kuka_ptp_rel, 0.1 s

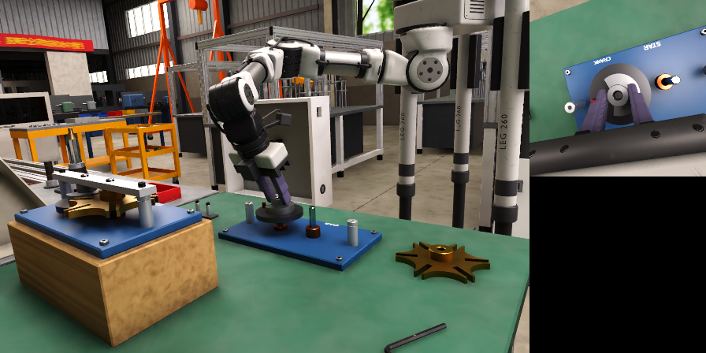R joints 33 100 -107 85 116 -98 29, 716 45 884, -44 -14 -89, -32 95 1, 30. Torso joints 637. Base. Camera 1079 691 1091, -45 -87 -22, -88 47 -7

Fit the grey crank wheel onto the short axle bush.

PTP_REL {A1 -0.06, A2 -0.57, A3 -0.19, A4 -0.10, A5 -0.50, A6 0.26, A7 0.01}
GRIP(0.0)
